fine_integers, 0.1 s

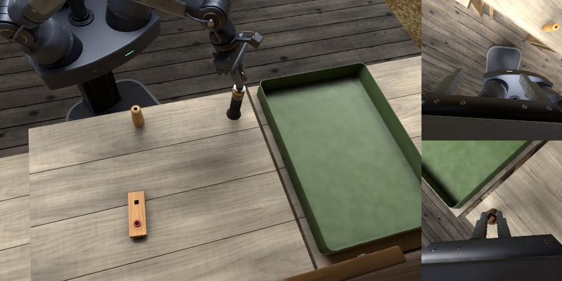R 600 184 174, 37 20 -91, 47 -88 0, 17. L 325 193 356, 0 0 -100, 0 -100 0, 110. Base. Camera 968 -290 904, -33 34 -88, 64 77 6
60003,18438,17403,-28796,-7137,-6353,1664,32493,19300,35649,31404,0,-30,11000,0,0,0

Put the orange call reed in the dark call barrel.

60017,18496,16978,-28797,-7135,-6358,3864,32493,19309,35647,31419,0,-16,11000,0,-2,1
